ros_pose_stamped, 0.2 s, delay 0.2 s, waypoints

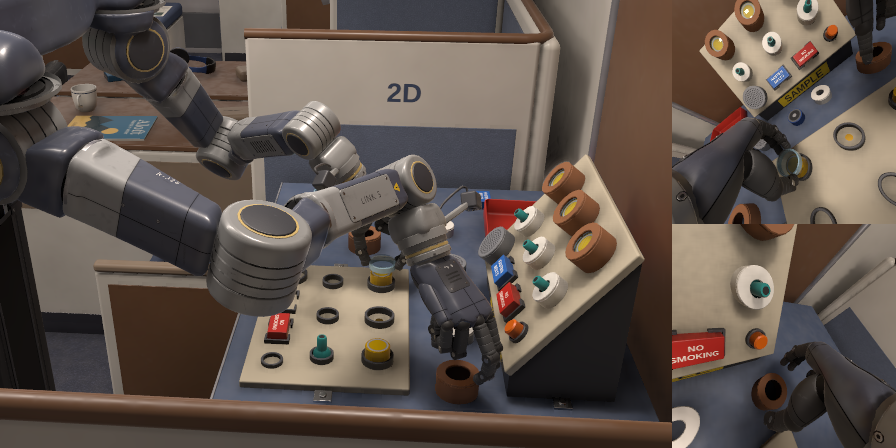R 591 -105 58, 0 0 -100, 64 -76 0, 72, tips 15 3 124, 24 90 125, 6 90 125, -10 40 66, -21 39 59. L 483 140 62, 0 0 -100, -100 0 0, 36, tips 15 -21 124, 24 -73 125, 7 -72 125, -10 -43 56, -22 -42 51. Base. Camera 490 -989 699, -6 89 -46, 100 7 0
right_pose: {position: {x: 0.5906, y: -0.1053, z: 0.0582}, orientation: {x: -0.939, y: -0.343, z: 0.000, w: 0.002}}
right_gripper: {position: 0.0722}
right_thumb: {thumb_x: 0.0153, thumb_y: 0.0031, thumb_z: 0.1240}
right_index: {index_x: 0.0240, index_y: 0.0903, index_z: 0.1254}
right_middle: {middle_x: 0.0063, middle_y: 0.0902, middle_z: 0.1249}
right_ring: {ring_x: -0.0098, ring_y: 0.0404, ring_z: 0.0658}
right_little: {little_x: -0.0212, little_y: 0.0394, little_z: 0.0595}
left_pose: {position: {x: 0.4826, y: 0.1400, z: 0.0617}, orientation: {x: 0.706, y: -0.708, z: -0.002, w: 0.001}}
left_gripper: {position: 0.0363}
left_thumb: {thumb_x: 0.0147, thumb_y: -0.0213, thumb_z: 0.1243}
left_index: {index_x: 0.0235, index_y: -0.0729, index_z: 0.1253}
left_middle: {middle_x: 0.0066, middle_y: -0.0724, middle_z: 0.1250}
left_ring: {ring_x: -0.0099, ring_y: -0.0425, ring_z: 0.0559}
left_little: {little_x: -0.0217, little_y: -0.0416, little_z: 0.0511}
base: {forward: 0.0000, left: 0.0000, turn_left: 0.000}

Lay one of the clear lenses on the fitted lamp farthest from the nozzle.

right_pose: {position: {x: 0.5903, y: -0.1054, z: 0.0580}, orientation: {x: -0.939, y: -0.344, z: -0.002, w: 0.000}}
right_gripper: {position: 0.0717}
right_thumb: {thumb_x: 0.0154, thumb_y: 0.0033, thumb_z: 0.1237}
right_index: {index_x: 0.0239, index_y: 0.0898, index_z: 0.1252}
right_middle: {middle_x: 0.0062, middle_y: 0.0902, middle_z: 0.1249}
right_ring: {ring_x: -0.0099, ring_y: 0.0412, ring_z: 0.0660}
right_little: {little_x: -0.0209, little_y: 0.0394, little_z: 0.0596}
left_pose: {position: {x: 0.4812, y: 0.1394, z: 0.0516}, orientation: {x: 0.706, y: -0.708, z: -0.002, w: 0.002}}
left_gripper: {position: 0.0220}
left_thumb: {thumb_x: 0.0161, thumb_y: -0.0338, thumb_z: 0.1214}
left_index: {index_x: 0.0228, index_y: -0.0668, index_z: 0.1242}
left_middle: {middle_x: 0.0066, middle_y: -0.0665, middle_z: 0.1232}
left_ring: {ring_x: -0.0100, ring_y: -0.0428, ring_z: 0.0557}
left_little: {little_x: -0.0214, little_y: -0.0416, little_z: 0.0511}
base: {forward: -0.0003, left: -0.0001, turn_left: 0.000}
